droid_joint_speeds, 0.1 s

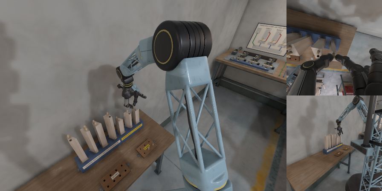R joints -9 31 12 98 -16 53 73, 710 181 258, 2 -11 -99, 72 -69 9, 4, tips 0 -15 176, 30 111 167, 0 13 178, -30 111 168. Torso joints 466. Base. Camera 25 193 908, 76 -10 -64, -13 -99 0

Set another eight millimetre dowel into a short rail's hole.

[-0.01, 0.02, 0.00, 0.00, 0.00, -0.02, 0.01, 1.00, 0.000, 0.020, -0.010, 0.000, 0.000, 0.000, 0.000, -0.030, -0.016, 0.000, 0.000, 0.000, 0.000, 0.000, 0.000, 0.00]
